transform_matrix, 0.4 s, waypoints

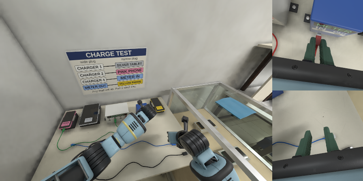R 395 -211 104, 58 0 -81, 0 -100 0, 29. L 551 -41 59, 50 11 -86, 22 -98 0, 11. Base. Camera 108 0 632, 81 0 -59, 0 -100 0
right matrix: 0.814 0.002 0.580 0.395 0.001 -1.000 0.001 -0.211 0.580 0.000 -0.814 0.104; gripper: 0.029
left matrix: 0.837 0.220 0.501 0.551 0.189 -0.976 0.111 -0.041 0.513 0.002 -0.858 0.059; gripper: 0.011
base: 0.000 0.000 0.000

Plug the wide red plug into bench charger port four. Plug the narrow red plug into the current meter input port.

right matrix: 0.814 0.002 0.581 0.396 0.001 -1.000 0.001 -0.211 0.581 0.000 -0.814 0.105
left matrix: 0.836 0.219 0.503 0.563 0.189 -0.976 0.111 -0.037 0.515 0.002 -0.857 0.060; gripper: 0.000
